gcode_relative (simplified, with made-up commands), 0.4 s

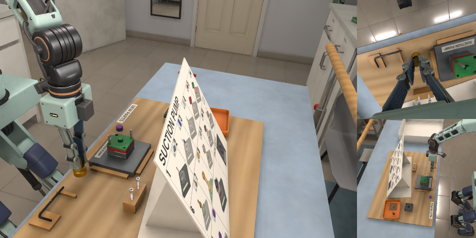R 425 -125 92, 0 1 -100, 1 100 1, 13. Base. Camera 778 -587 569, -20 82 -54, 96 27 6

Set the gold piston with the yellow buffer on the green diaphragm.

G91 G1 X25.9 Y56.2 Z60.5 A0.0 B0.0 C0.0 S6.7
